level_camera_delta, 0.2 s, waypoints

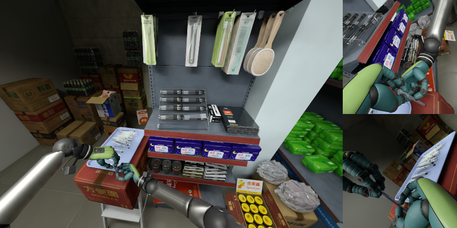R -300 605 364, -98 -1 -20, -20 -6 98, 0, tips 18 36 106, 19 55 108, 7 45 63, -10 43 56, -22 41 51. L -294 541 363, 10 99 5, -89 12 -44, 0, tips 15 -39 124, 24 -54 125, 6 -53 125, -10 -43 56, -22 -42 51. Camera 1473, 0 53 84, 100 0 0

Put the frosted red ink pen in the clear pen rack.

R501500500500500500501t502504497i501496498m500500500r500500500l500500500 L500499500500500500501t501492497i498506498m500504498r500500500l500500500
